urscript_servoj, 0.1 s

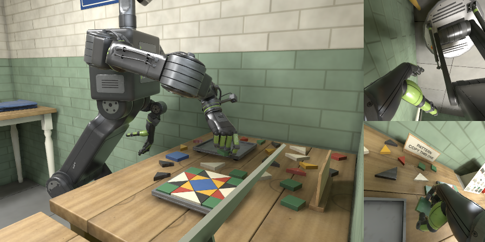R joints 78 27 -103 116 49 -109 141, 412 -129 857, 1 0 -100, 64 -77 1, 23, tips 17 21 107, 17 72 108, 6 45 63, -10 42 56, -22 41 51. L joints -60 3 -2 141 0 -108 26, -63 193 755, -86 -22 -46, -38 -32 87, 96, tips 15 12 123, 21 -106 124, 4 -106 125, -13 -107 122, -28 -104 102. Torso joints 422. Base. Camera 478 -936 1135, -25 95 -21, 97 26 0
servoj([1.3567, 0.4670, -1.7904, 2.0245, 0.8503, -1.8939, 2.4594]) # right
rq_move(195) # right
set_thumb([0.017, 0.021, 0.107]) # right
set_index([0.017, 0.072, 0.108]) # right
set_middle([0.006, 0.045, 0.063]) # right
set_ring([-0.010, 0.042, 0.056]) # right
set_little([-0.022, 0.041, 0.051]) # right
servoj([-1.0525, 0.0486, -0.0390, 2.4624, -0.0003, -1.8828, 0.4540]) # left
rq_move(0) # left
set_thumb([0.015, 0.012, 0.123]) # left
set_index([0.021, -0.106, 0.124]) # left
set_middle([0.004, -0.106, 0.125]) # left
set_ring([-0.013, -0.107, 0.122]) # left
set_little([-0.028, -0.104, 0.102]) # left
set_torso([0.422])
set_base([0.000, 0.000, 0.0000])

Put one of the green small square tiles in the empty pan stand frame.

servoj([1.4189, 0.3492, -1.8979, 2.1132, 0.8579, -1.8494, 2.4865]) # right
rq_move(235) # right
set_thumb([0.017, 0.027, 0.105]) # right
set_index([0.018, 0.065, 0.106]) # right
set_middle([0.006, 0.045, 0.062]) # right
set_ring([-0.010, 0.043, 0.055]) # right
set_little([-0.021, 0.041, 0.051]) # right
servoj([-1.0517, 0.0486, -0.0389, 2.4596, -0.0001, -1.8804, 0.4541]) # left
set_base([0.000, 0.000, 0.0001])
